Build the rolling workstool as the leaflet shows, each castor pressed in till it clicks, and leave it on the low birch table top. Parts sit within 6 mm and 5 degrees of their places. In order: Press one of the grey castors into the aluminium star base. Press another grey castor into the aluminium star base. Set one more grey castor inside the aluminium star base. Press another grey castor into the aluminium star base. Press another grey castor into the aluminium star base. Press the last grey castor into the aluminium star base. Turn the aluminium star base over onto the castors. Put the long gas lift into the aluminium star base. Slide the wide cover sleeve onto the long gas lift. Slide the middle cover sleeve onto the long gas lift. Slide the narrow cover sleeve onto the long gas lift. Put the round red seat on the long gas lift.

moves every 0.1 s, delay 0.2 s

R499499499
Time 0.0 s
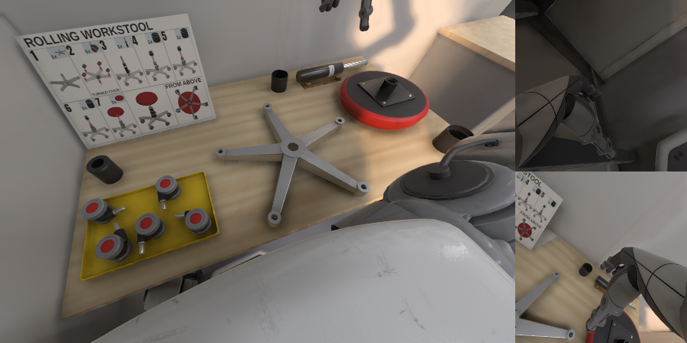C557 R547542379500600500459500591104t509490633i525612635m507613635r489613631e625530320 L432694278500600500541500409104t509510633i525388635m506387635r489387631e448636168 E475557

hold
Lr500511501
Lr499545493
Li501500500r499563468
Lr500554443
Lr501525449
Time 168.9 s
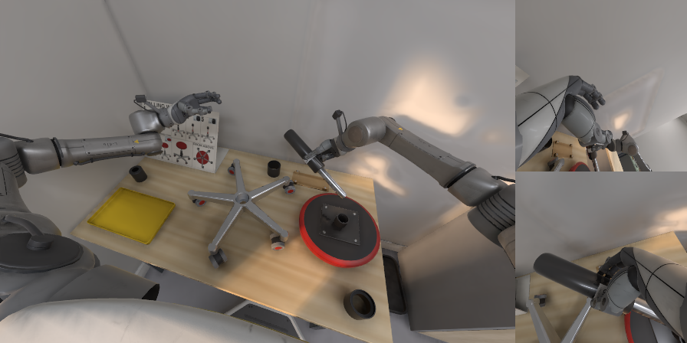C549 R550631383423563507555560559042t514523634i526581635m506580635r489547560e619580288 L464581393593484468468499405054t513485634i526414635m506414635r489456572e368566311 E516549

R482483490490510512500t507553474
R482484489489510512500t507553474i497469490
R482485489489509511500t507553474
R482485489489509510500t506553474
R481487489489509510500t506553474
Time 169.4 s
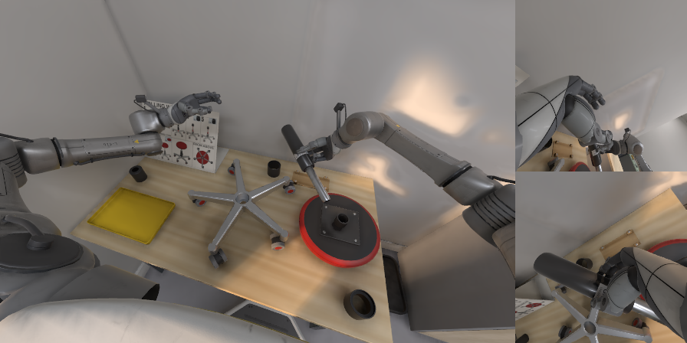C549 R540623378413547513548581534042t514523634i526581635m506580635r489547560e618581288 L464581393593484468468499405054t513485634i526414635m506414635r489456572e368566311 E516549

R481488489488509511500t506553474
R481488489488509510500t506553474
R481488489488509510500t506553474
R481489489487509510500t506553474
R481491488486508509500t506553474
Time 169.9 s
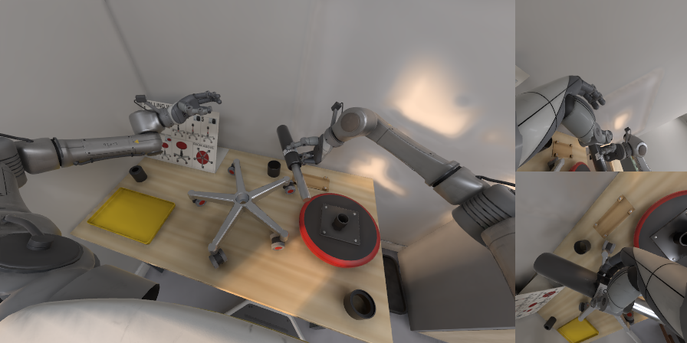C549 R529617374408533520535593507042t514523634i526581635m506580635r489547560e615583290 L464582393593484468468499405054t513485634i526414635m506414635r489456572e368566311 E516549

R481491488487508509500t506553474
R481491489487508509500t506553474
R481492489486507508500t506553474
R481493489485507508500t506553474
R481494489485507508500t506553474
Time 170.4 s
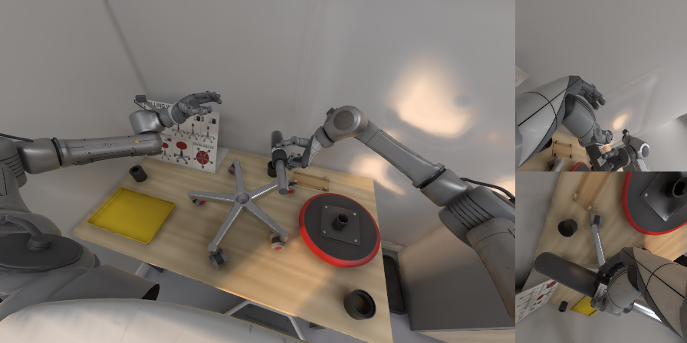C549 R518613369407523528517596477042t514523634i526581635m506580636r489547560e611587291 L464581393593484468468499405054t513485634i526414635m506414635r489456572e368566311 E516549

R481495489485506508500t506553474
R482495489485506508500t505553474
R483496490485506507500t505553474
R484497490485506507500t505553474
R484498490484505507500t505553474
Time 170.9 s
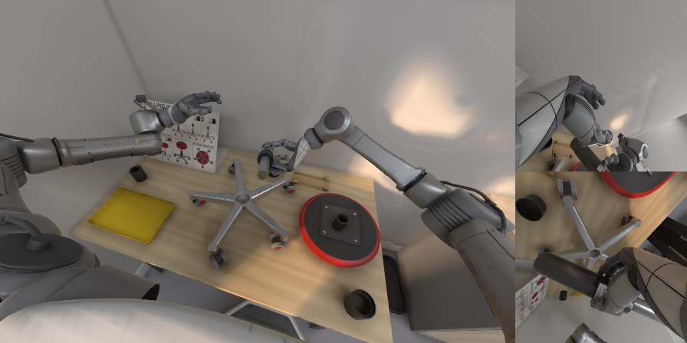C549 R507611364408518534498586449042t514523634i526581635m506580635r489547560e606591293 L464582393593484468468499405054t513485634i526414635m506414635r489456572e369566311 E516549

R485499491484505506500t505553474
R485499491484504506500t505553474
R486501492483504506500t505553474
R486502492483504506500t505553474
R487503492483504505500t505553474
